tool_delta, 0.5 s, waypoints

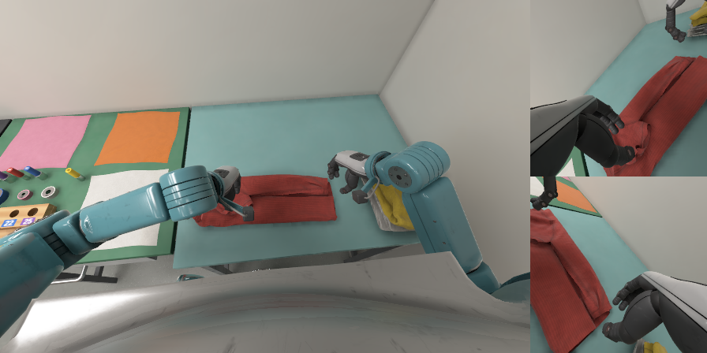R 199 480 260, 0 100 -7, -33 6 94, 34, tips 15 22 124, 21 71 125, 4 72 125. L -82 471 209, 1 99 -10, -11 -10 -99, 34, tips 15 -22 124, 21 -71 125, 4 -71 125. Base. Head -6 60. Camera 578, 0 87 50, 100 0 0

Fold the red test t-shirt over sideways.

R502493501498499483504t500498500i500502500m500502500 L523485499504498515504t500502500i500498500m500498500 B500500500
